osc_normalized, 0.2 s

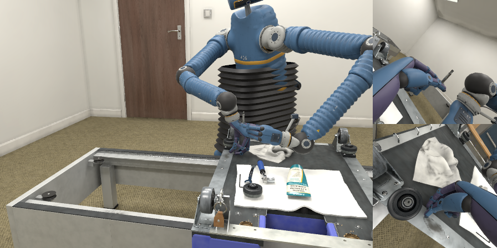R 557 446 16, 19 -21 -96, -68 68 -28, 9, tips 15 27 144, 24 50 142, 6 54 142, -8 31 70. L 598 556 168, 33 -94 10, -91 -34 -24, 0, tips 19 -31 144, 16 -52 143, 7 -37 66, -10 -36 57. Camera 1417 1496 517, -49 -83 -27, -86 51 -2

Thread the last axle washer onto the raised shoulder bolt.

[0.000, 0.000, 0.000, 0.000, 0.000, 0.000, 0.87, 0.000, 0.016, -0.001, 0.001, 0.019, -0.006, 0.000, -0.014, -0.003, 0.000, 0.000, 0.000, 0.000, 0.000, 0.000, 0.000, 0.000, 0.000, 1.00, 0.000, 0.000, 0.000, 0.000, 0.000, 0.000, 0.000, 0.000, 0.000, 0.000, 0.000, 0.000]
